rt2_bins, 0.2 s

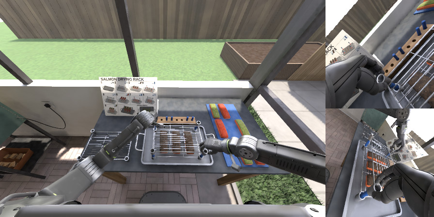R 338 -226 124, 3 5 -100, 51 86 6, 17, tips 12 24 104, 20 54 105, 5 53 105, -9 36 47, -18 35 43. L 520 50 125, 6 -1 -100, -98 18 -6, 18, tips 12 -24 104, 20 -54 105, 6 -55 105, -9 -35 47, -18 -35 43. Base. Head 0 49. Camera 132 -2 701, 66 0 -75, 0 -100 0

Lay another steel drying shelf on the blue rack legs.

0 128 128 128 128 128 128 246 128 128 128 128 128 128 128 128 128 128 128 128 128 128 128 128 128 128 128 128 128 246 129 128 129 128 128 128 128 128 128 128 128 128 128 128 128 128 128 128 128 128
